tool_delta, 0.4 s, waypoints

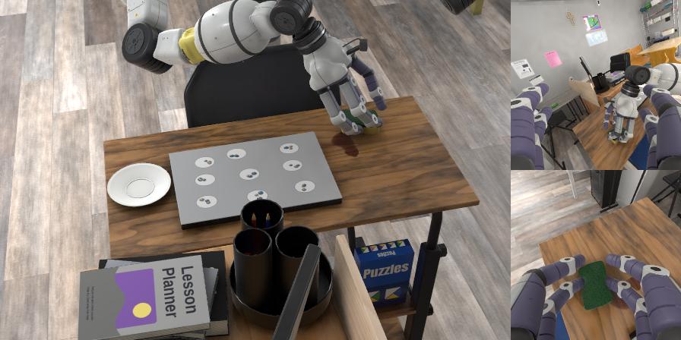R 254 1085 1414, 57 80 -17, -28 0 -96, 44, tips 29 -35 234, 29 35 234, -29 33 234, -29 -37 235. L 317 757 1600, -39 7 -92, -85 36 39, 202, tips 29 117 235, 29 -117 234, -29 -117 234, -29 117 234. Camera 1841, -2 67 75, 100 3 0

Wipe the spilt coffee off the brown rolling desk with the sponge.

R523570518499500502499t500500500i500500500m500496499r500508498 L500500500
